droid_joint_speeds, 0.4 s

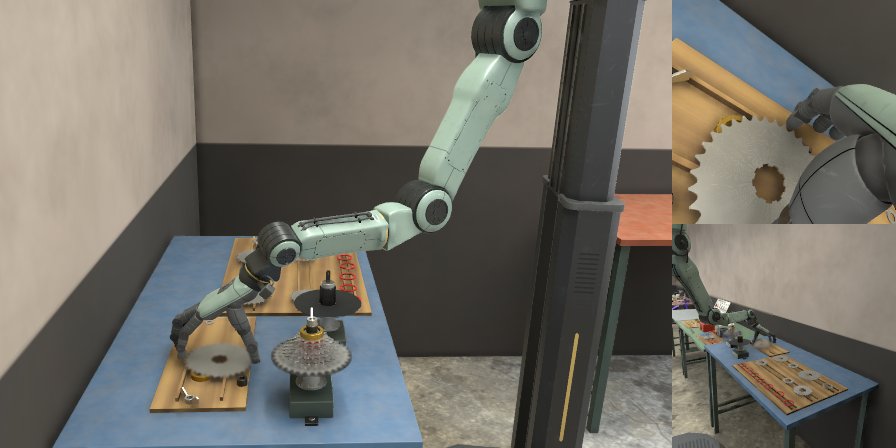R joints -34 22 68 -20 -61 36, 632 315 31, -3 -2 -100, 100 5 -4, 115, tips 33 -13 147, 35 136 139, 5 151 131, -16 152 126. Torso joints 752. Base. Camera 298 1452 678, 9 -95 -30, -99 -10 2

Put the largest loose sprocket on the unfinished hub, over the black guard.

[-0.01, -0.03, 0.05, 0.02, 0.00, -0.06, 0.00, -0.030, -0.059, -0.036, -0.018, 0.028, -0.015, 0.000, -0.005, 0.006, 0.000, -0.008, 0.007, 0.000, 0.000, 0.000, 0.000]
